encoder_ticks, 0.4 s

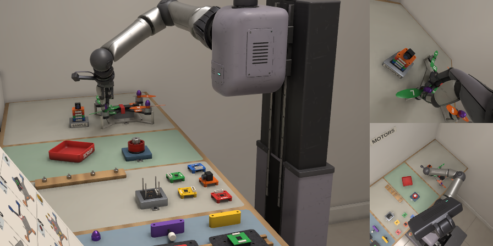R joints 141 80 15 113 -119 -92 139, 359 -432 74, 0 0 -100, -26 -97 0, 11, tips 15 28 104, 20 51 105, 4 51 104, -8 37 47. Torso joints 799. Base. Camera 571 1147 523, -28 -91 -31, -95 30 -1
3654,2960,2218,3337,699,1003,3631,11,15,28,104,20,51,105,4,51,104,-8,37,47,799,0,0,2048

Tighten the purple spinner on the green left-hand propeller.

3707,3021,2192,3362,630,988,3553,17,15,24,104,20,54,105,4,54,105,-8,37,47,799,0,0,2048
